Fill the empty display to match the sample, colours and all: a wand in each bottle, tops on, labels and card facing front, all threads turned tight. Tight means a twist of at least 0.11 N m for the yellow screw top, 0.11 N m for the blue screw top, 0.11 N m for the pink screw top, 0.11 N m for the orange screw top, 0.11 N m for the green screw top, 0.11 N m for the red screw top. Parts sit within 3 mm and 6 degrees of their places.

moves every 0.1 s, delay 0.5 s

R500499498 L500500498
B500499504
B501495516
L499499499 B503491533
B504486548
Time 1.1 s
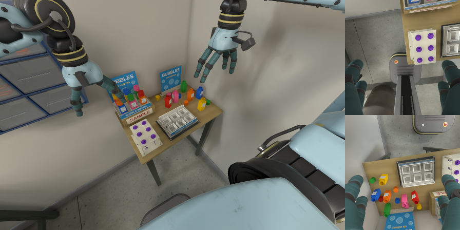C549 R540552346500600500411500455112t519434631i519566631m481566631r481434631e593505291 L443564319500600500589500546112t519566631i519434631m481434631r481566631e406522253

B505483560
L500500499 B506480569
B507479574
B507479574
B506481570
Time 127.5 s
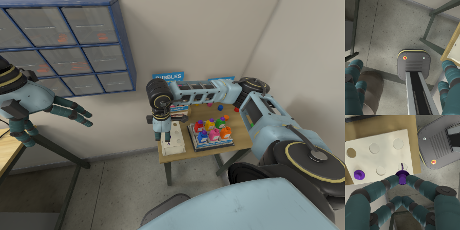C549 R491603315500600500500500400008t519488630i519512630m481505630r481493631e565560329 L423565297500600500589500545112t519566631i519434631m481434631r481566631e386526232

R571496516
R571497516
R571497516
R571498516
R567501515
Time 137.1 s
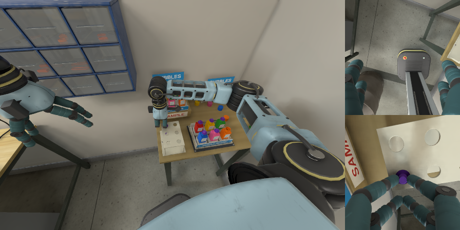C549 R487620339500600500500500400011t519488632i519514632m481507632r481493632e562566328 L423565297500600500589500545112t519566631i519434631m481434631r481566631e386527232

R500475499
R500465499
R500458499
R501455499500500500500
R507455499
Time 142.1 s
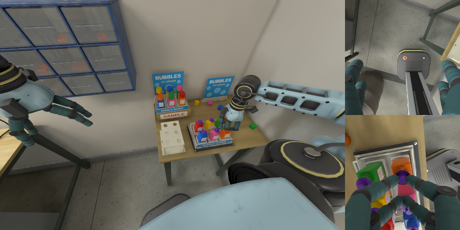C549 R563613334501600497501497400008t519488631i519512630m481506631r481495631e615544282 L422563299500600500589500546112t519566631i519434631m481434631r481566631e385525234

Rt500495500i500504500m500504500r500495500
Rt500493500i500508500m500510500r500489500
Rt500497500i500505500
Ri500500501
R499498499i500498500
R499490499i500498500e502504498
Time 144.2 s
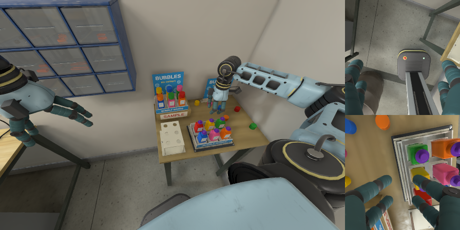C550 R553612354500600497500497400030t519477631i519523631m481523631r481477632e603556301 L424566290500600500589500546112t519566631i519434631m481434631r481566631e387527225

R489519549
R492514535
R495508520
hold
hold
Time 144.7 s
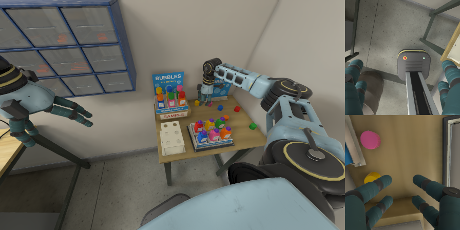C550 R547625382499600497500497400030t519477631i519523631m481523631r481477632e580563317 L424566290500600500589500546112t519566631i519434631m481434631r481566631e387527225

R501499499502500500500
hold
hold
hold
hold
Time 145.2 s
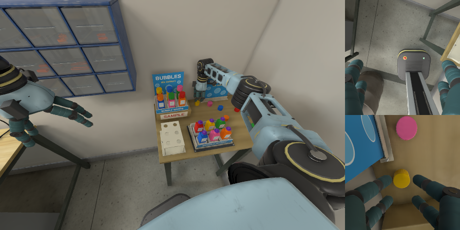C549 R544629400500600499500499400030t519477631i519523631m481523631r481477632e566564328 L424565296500600500589500545112t519566631i519434631m481434631r481566631e386526232

R500505498t500501500i500497499m500496499r500504499
R500511498t500505499i500491498m500490497r500510497
R500516498500500499500t500501500i500497500m500497499r500504499
R501518498t500506499i500492498m500492498r500509498
R500517498t500501500i500499500m500499500r500501500
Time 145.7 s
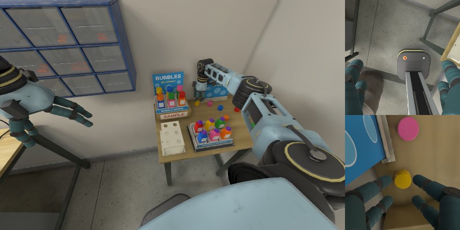C550 R544629394500600500500500400030t519477631i519523631m481523631r481477632e568564321 L425566290500600500589500546112t519566631i519434631m481434631r481566631e387527225

R500515498t500505499i500493498m500493498r500507498
R500510498t500503501i500498502m500499502r500502502
Rm500499502r500501502
Rt500503501i500504502m500505502r500496502
Rt500505500i500504500r500496500
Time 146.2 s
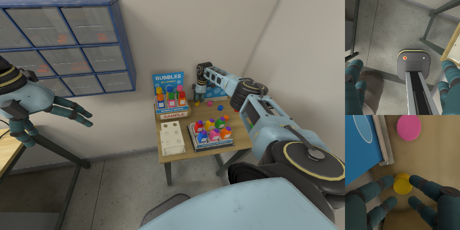C550 R545635394500600500500500400017t519482630i519515630m481515629r481486630e566567321 L425566290500600500589500546112t519566631i519434631m481434631r481566631e387527225

Rt500501499i500497499m500498499r500502499
Rt500503498i500490497m500490497r500510497
Rt500506497i500484495m500484495r500516495
R500497498t500507497i500487495m500487495r500513495
R500490498i500490496m500490496
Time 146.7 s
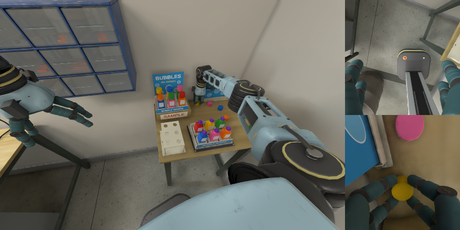C549 R544638401500600500500500400013t519487631i519516631m481516631r481484631e564567328 L423565297500600500589500545112t519566631i519434631m481434631r481566631e386527232

R500480496i500490496r500512495
R499467488500497500500i500489496
R499457477500494500500i500488495m500491496r500511495
R499457459500489500500t500505499m500490496r500512495
R499462444500484500500t500506498i500486494m500489495r500514494
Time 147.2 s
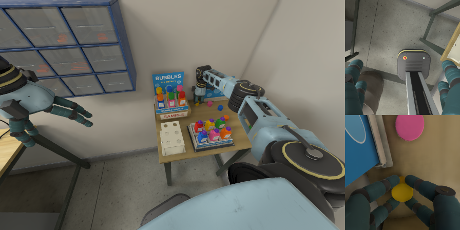C550 R545638394500600500500500400006t519489629i519511630m481510630r481489630e565568321 L425566290500600500589500546112t519566631i519434631m481434631r481566631e387527225

R499468433499473500500t499507497i500485493m500488494r500515493
R498471431498461500500
R497474436498450500500
R497477444498443500500
R497480454498438500500
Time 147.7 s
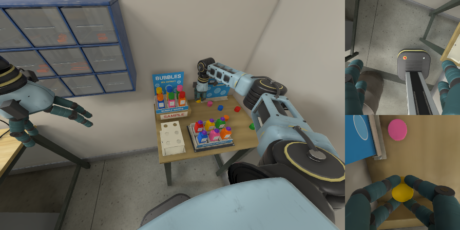C550 R544622381501600502513502401003t520490629i519510630m481508629r481490630e582562316 L425566289500600500589500546112t519566631i519434631m481434631r481566631e387527225

R497482461498436500500
R497483468498436500500
R497484472498436500500
R497486475499436500500
R498487478499435500500
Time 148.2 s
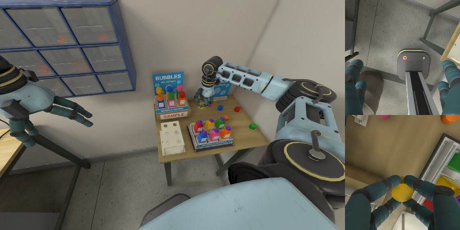C550 R543613360500600502570501428003t519490629i519510630m481508629r481490630e598557306 L424566290500600500589500546112t519566631i519434631m481434631r481566631e387527225

R498487480499436500500
R498488482499436500500
R498488483500436500500
R497489485500436500500
R497489486500436500500
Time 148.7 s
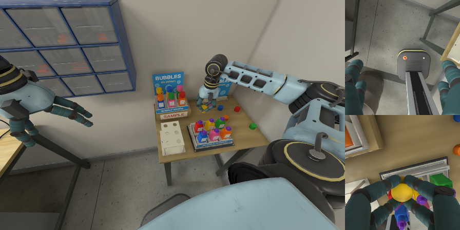C550 R542607348500600501599500511003t519490629i519510630m481508629r481490630e603555301 L424566290500600500589500546112t519566631i519434631m481434631r481566631e387527225

R498490487499436500500
R498492487499436500500
R498496488499437500500
R497504488500440500500
R498512489500445500500
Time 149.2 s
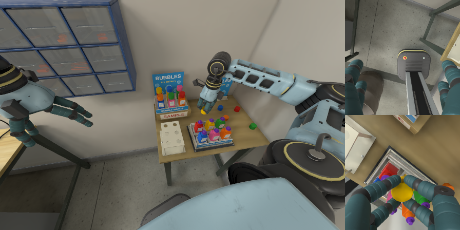C550 R541602342499600501544500590003t519490629i519510630m481508629r481490630e605554299 L424566290500600500589500546112t519566631i519434631m481434631r481566631e387527225

R498518492500460500500
R499519495500475500500
R500515497
R500508498500496500500
hold
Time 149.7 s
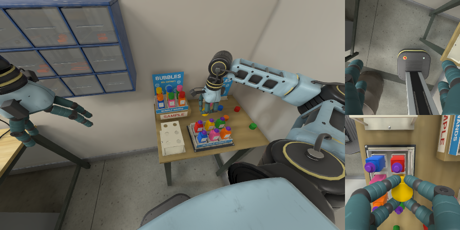C550 R540602338500600500468500595003t519490629i519510630m481508629r481490630e606554298 L424566290500600500589500546112t519566631i519434631m481434631r481566631e387527225

hold
R500499499
hold
R499500499
R497501498
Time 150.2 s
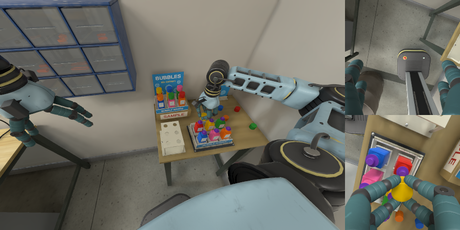C550 R540607336500600499448500585003t519490629i519510630m481508629r481490630e606555298 L424566290500600500589500546112t519566631i519434631m481434631r481566631e387527225

R495502496501500499500
R494503496
R494503495
R494503496
R495503496501500500500
R496504497
R498506497
R499506498
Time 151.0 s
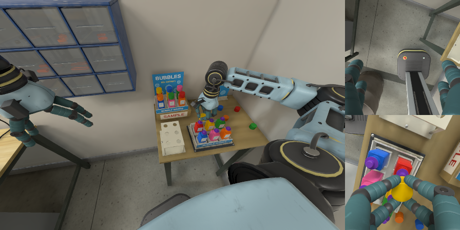C550 R538608336501600500448500585003t519490629i519510630m481508629r481490630e605555299 L424566290500600500589500546112t519566631i519434631m481434631r481566631e387527225

R500507498
R500507499
R500507499
R500506499
R500506499
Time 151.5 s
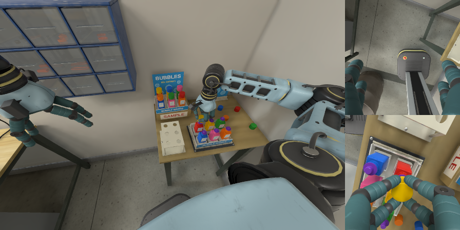C550 R537610335501600501448500585003t519490629i519510630m481508629r481490630e605556299 L424566290500600500589500546112t519566631i519434631m481434631r481566631e387527225

R500506499
R500505499
hold
hold
hold
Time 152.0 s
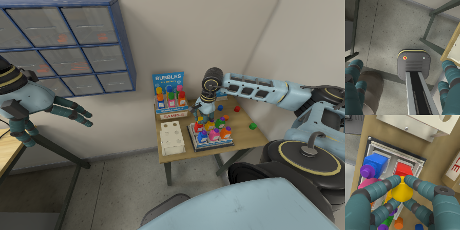C550 R537613335501600501448500585003t519490629i519510630m481508629r481490630e605556299 L424566290500600500589500546112t519566631i519434631m481434631r481566631e387527225

R500501499500512499500
R500501499500534500500
R500500499500555500500
R500500499501567501500
R500500499501571500500
R500500499501573501500
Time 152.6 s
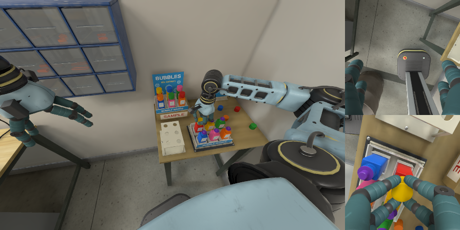C550 R537615335501600501450500586003t519490629i519510630m481508629r481490630e604557300 L424566290500600500589500546112t519566631i519434631m481434631r481566631e387527225

R500500499500573501500
R500500499500573501500
R500500499501572500500
R500500499501572500500
R500500499501572500500
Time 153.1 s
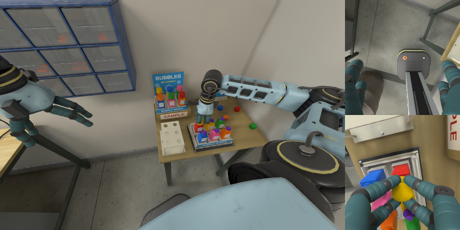C550 R537615335501600501524499597003t519490629i519509630m481508629r481490630e604557300 L424566290500600500589500546112t519566631i519434631m481434631r481566631e387527225

R500500499501573501500
R500500499501573501500
R500500499501573501500
R500500499500573501500
R500500499500573501500
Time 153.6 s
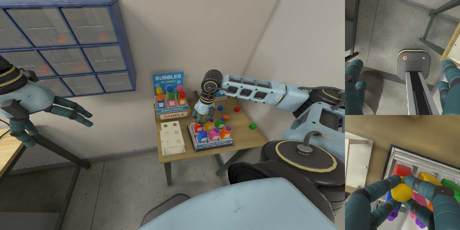C550 R537615335501600500596499530003t519490629i519509630m481508629r481490630e604557299 L424566290500600500589500546112t519566631i519434631m481434631r481566631e387527225

R500500499500573501500
R500500499500572500500
R500501499500572500500
R500501499500572500500
R500500499501573501500
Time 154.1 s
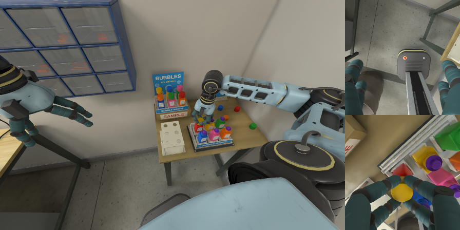C550 R537615335500600501574501433003t519490629i519509630m481508629r481490630e605557299 L424566290500600500589500546112t519566631i519434631m481434631r481566631e387527225

R500500499501573501500
R501500499501573501500
R501501499500573501500
R500501499500560501500t499505498i500488494m500490495r500513494
R500500499500538500500t499498500i500497498m500499499r500503498
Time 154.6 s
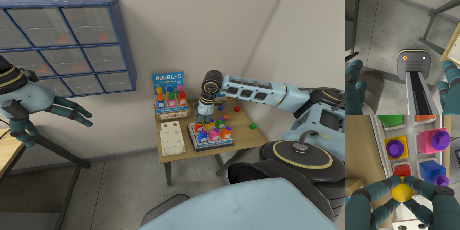C550 R537615335500600501481501402003t519490629i519509630m481508629r481490630e605558299 L424566290500600500589500546112t519566631i519434631m481434631r481566631e387527225

Rt499491502i500508501m500510502r500492501
R500500499500505500500t499489502i500512501m500513502r500489501
Rt500489502i500513502m500514502r500488501
R500500499t500495500i500511501m500512501r500493500
R500499499t500499500i500504500m500504500r500497500
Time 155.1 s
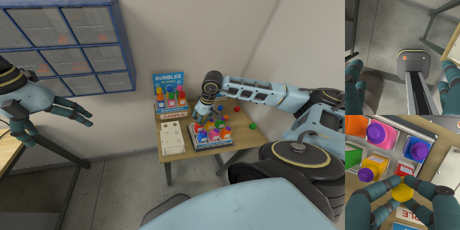C550 R537615335500600502408501461003t519490629i519509630m481508629r481490630e605558299 L424566290500600500589500546112t519566631i519434631m481434631r481566631e387527225

R500498499i500499500m500499500
R500498499500488500500i500498500m500498500
R500498499500466500500
R500499499500445499500
R500499499500433499500
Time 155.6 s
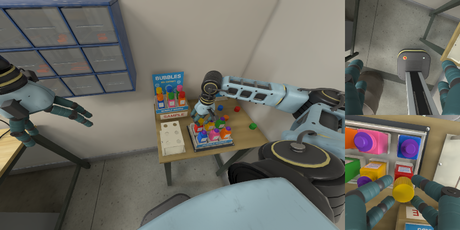C550 R537615335501600502405501469029t519478631i519523631m481523631r481478631e605558299 L424566290500600500589500546112t519566631i519434631m481434631r481566631e387527225

R500499499500429499500
R500499499500428499500
R500499499500428499500
R500500499500427499500
R500500499500427499500
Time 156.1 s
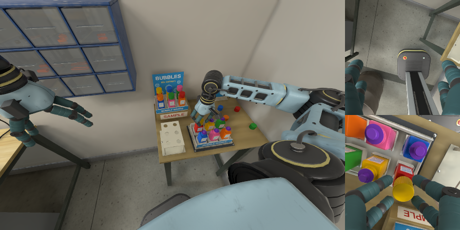C550 R537615335500600502431501428027t518478631i519522631m481522631r481478631e605558299 L424566290500600500589500546112t519566631i519434631m481434631r481566631e387527225

R500499499499427499500
R500499499499428499500
R500499499499428499500
R500500498500428500500
R500500498500427500500
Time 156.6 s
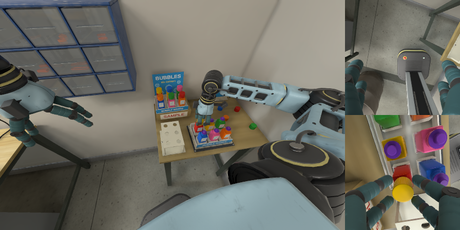C550 R537615335500600501516501401027t518478631i519522631m481522631r481478631e605558299 L424566290500600500589500546112t519566631i519434631m481434631r481566631e387527225

R500499498500427500500
R500499499500427499500
R500499499500428499500
R500499499500428499500
R500499499499428500500
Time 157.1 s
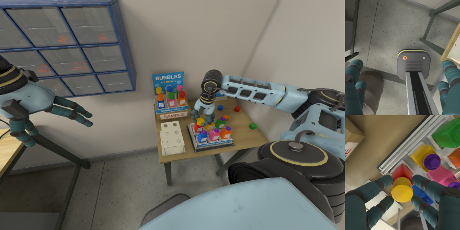C550 R537615335500600500593500463027t518478631i519522631m481522631r481478631e605559299 L424566290500600500589500546112t519566631i519434631m481434631r481566631e387527225

R500499499499427500500
R500500499499427499500
R500500499500427499500
R500500499500428499500
R500499499500428500500
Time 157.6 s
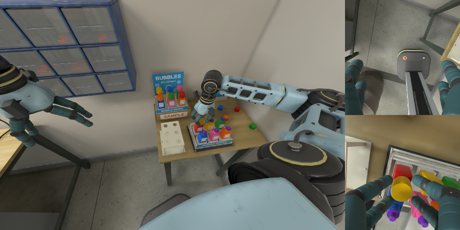C550 R537615335501600501579499561027t518478631i519522631m481522631r481478631e604559299 L424566290500600500589500546112t519566631i519434631m481434631r481566631e387527225

R500499499499440500500t500505500i500495500m500495500r500504500
R500499499500462500500
Rt500505500i500495500m500495500r500504500
R500500499500495500500t500505500i500495500m500495500r500504500
Rt500505500i500495500m500495500r500504500
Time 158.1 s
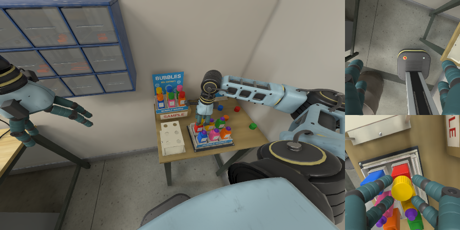C550 R537615335501600501479499598027t518478631i519522631m481522631r481478631e604559299 L424566290500600500589500546112t519566631i519434631m481434631r481566631e387527225

Rt500505500i500495500m500495500r500504500
Rt500504500i500495500m500495500r500504500
Rt500500499i500499500m500501500r500504500
R500500499t500502499i500498499m500499499r500501500
Rt500506498i500491497m500492497r500506498
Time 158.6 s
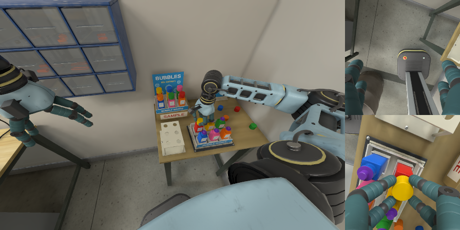C550 R537615335501600501447499585014t518485631i519516631m481515631r481483631e604559299 L424566290500600500589500546112t519566631i519434631m481434631r481566631e387527225

R500501499t500511496i500485493m500484494r500512495
Rt500513494i500481491m500481491r500517492
Rt500510496i500486494m500485494r500514494
R500500499t500507498i500490496m500490496r500509496
R500501499t499507498
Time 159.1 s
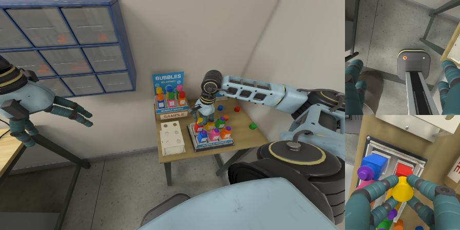C550 R537615335501600501448500585010t518487631i519513632m481514631r481486631e604559299 L424566290500600500589500546112t519566631i519434631m481434631r481566631e387527225

hold
hold
R500500499t499508497i500488495m500489495r500510496
R500500499500512500500t499508496i500487494m500487494r500511495
R500501499500534500500t499509496i500486494m500486494r500512495
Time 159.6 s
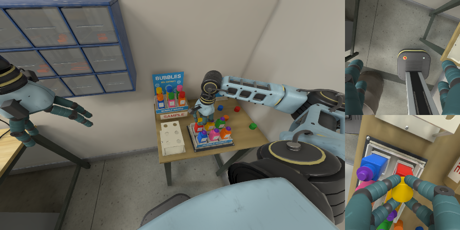C550 R537616335501600501448500585004t519490631i519510630m481510630r481489630e604559299 L424566290500600500589500546112t519566631i519434631m481434631r481566631e387527225

R500501499501555500500m500487494
R500500499501568500500i500485493m500486493r500513494
R500500499501572500500t499509496
R501500499500573501500
R501500499501573501500
R501500499501573501500
R500500499501573501500t499510496m501486494r501514494
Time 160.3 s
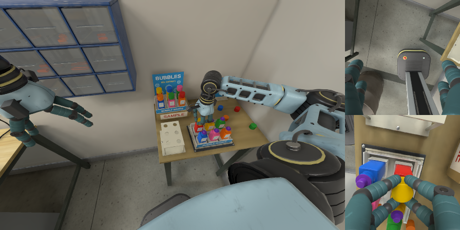C550 R537616335501600501483499599003t519491630i519510630m481510630r481489630e604560300 L424566290500600500589500546112t519566631i519434631m481434631r481566631e387527225

R500500499501573501500i501485493
R500500499500573501500
R500500499500573500500i501485493r501513494
R500500499500573500500
R500500499501573500500
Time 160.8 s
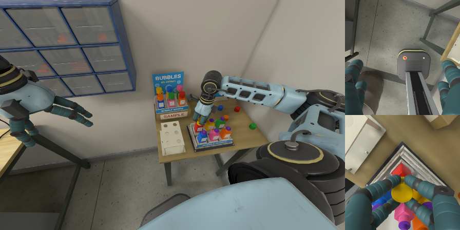C550 R537616335501600500576499565003t519491630i519510630m481510630r481489630e604560299 L424566290500600500589500546112t519566631i519434631m481434631r481566631e387527225

R500500499501573501500t499509496i501486493m501486494r501512494
R500500499501573501500
R500500499500573501500
R500501499500573500500
R500501499500573500500
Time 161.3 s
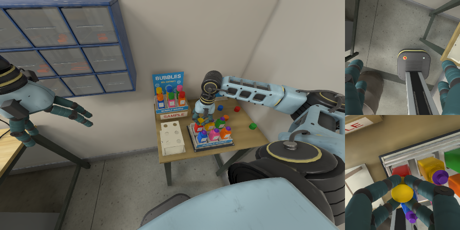C550 R537616335500600500594500467003t519491630i519510630m481510630r481490630e604560299 L424566290500600500589500546112t519566631i519434631m481434631r481566631e387527225

R500500499501574500500
R500500499501570500500
R500500499501564501500
R500500499500556501500i501485493m501486493r501513494
R501501499500550501500t499508497i501488495m501488495r501510496
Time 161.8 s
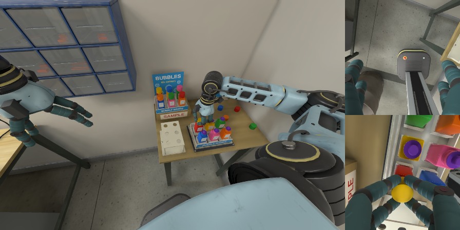C550 R537616335500600501520501402003t519491630i519510630m481510630r481489630e605560299 L424566290500600500589500546112t519566631i519434631m481434631r481566631e387527225

R501500499500545500500t499507497i501490496m501489495r501509496
R500500499500541500500t499509496i501489495m501487494r501511495
R500500499500534500500t499511495i500486493m500484493r500513494
R500499499500491500500i500486493
hold
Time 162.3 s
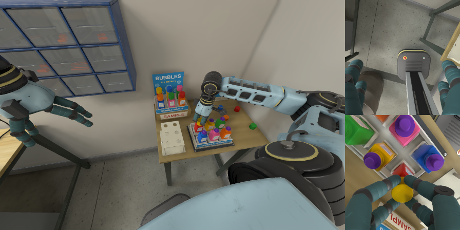C550 R537616335500600502429501430003t519490631i519509630m481510630r481490630e605560299 L424566290500600500589500546112t519566631i519434631m481434631r481566631e387527225

hold
Rm500486493
hold
R500499499500498500500i500487494
R500499499500493500500t499501498i500495497m500496497r500506497
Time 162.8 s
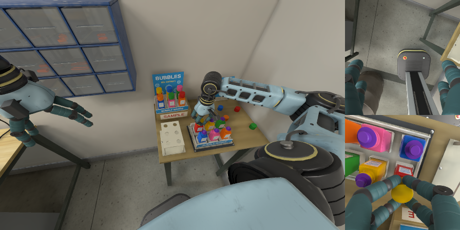C550 R537616335501600501413501451001t519491630i519508630m481509630r481490629e604561299 L424566290500600500589500546112t519566631i519434631m481434631r481566631e387527225

R500499499500487500500t499491501i500507501m500507501r500495501
R500500499500483500500t499487502i500512502m500513502r500490502
R500500499500481500500t499487502i500513502m500514502r500489502
R500500499500481500500t499489501m500511501r500491501
R500499499500481500500t499497500i500504500m500504500r500497500
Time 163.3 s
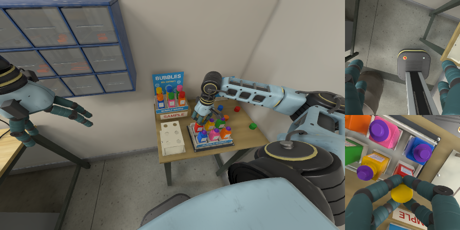C550 R537616335501600501419501441000t520493630i519508630m481508630r481489629e604561299 L424566290500600500589500546112t519566631i519434631m481434631r481566631e387527225

R500499499500481500500t500501500i500501500
R500495498500483499500t500502500m500499500
R500486498500488499500r500501500
R503476502500491500500t500498500i500501500m500501500r500499500
R510468510500488500500t500498500
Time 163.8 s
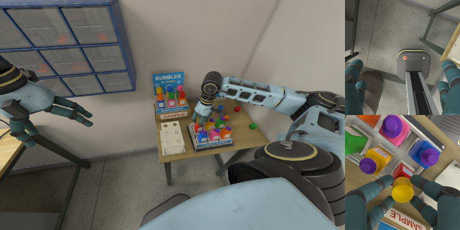C550 R537616335500600501438501422029t519477631i519522631m481522631r481478631e605561299 L424566290500600500589500546112t519566631i519434631m481434631r481566631e387527225

R521472521500480500500
R533490533500469500500m500501500
R543509543500460500500
R549523549500455499500
R551528551500453499500
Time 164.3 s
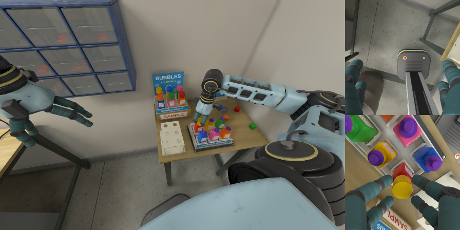C550 R537611335500600501452501412028t519478631i519522631m481522631r481478631e605559299 L424566290500600500589500546112t519566631i519434631m481434631r481566631e387527225

R551529551501452499500
R551530551501452500500
R551530551501452499500
R549530549501454499500
R545527545501457499500
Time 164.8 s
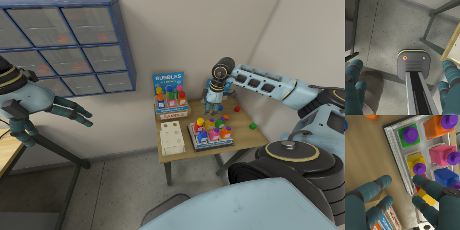C550 R552611351499600500499500400030t519477631i519523631m481523631r481477631e606557297 L425566290500600500589500546112t519566631i519434631m481434631r481566631e387527225

R538523538502463499500
R529517529502472499500
R519511519502481499500
R510506509
hold
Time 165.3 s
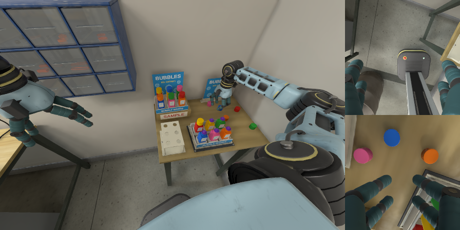C550 R572623372499600498561499421030t519477631i519523631m481523631r481477631e600565302 L424566290500600500589500546112t519566631i519434631m481434631r481566631e387527225

R501500500501499499500
hold
hold
R500505499t500504500i500497500m500497500r500503500
R500511499501500500500t500504499i500494499m500495499r500505499
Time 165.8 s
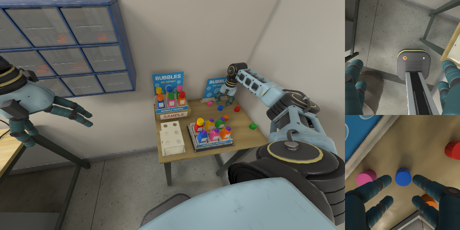C550 R582629382499600499584500445030t519477631i519523631m481523631r481477631e595568307 L424566290500600500589500546112t519566631i519434631m481434631r481566631e387527225

R501517499t500503500i500497500m500497500r500503500
R500518499t500504499i500493498m500493498r500507498
R500517499t500500501i500501500m500500501r500500501
R499515499501500499500t500504500i500496500m500496500r500504500
R500510499t500504501i500497501m500497501r500503501
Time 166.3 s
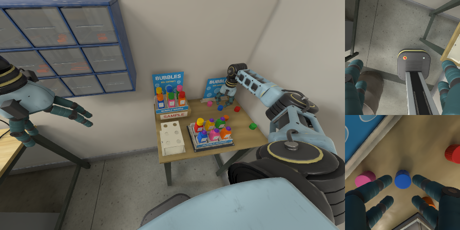C550 R582631382500600500584500446025t519479631i519520631m481521631r481479631e594569307 L424566290500600500589500546112t519566631i519434631m481434631r481566631e387527225

Rt500505500i500496500m500495500r500505500
Rt500505500i500495500m500495500r500505500
Rt500502499i500499499m500499499r500501499
Rt500505498i500493497m500493497r500507497
Rt500509496i500487494m500486494r500513494
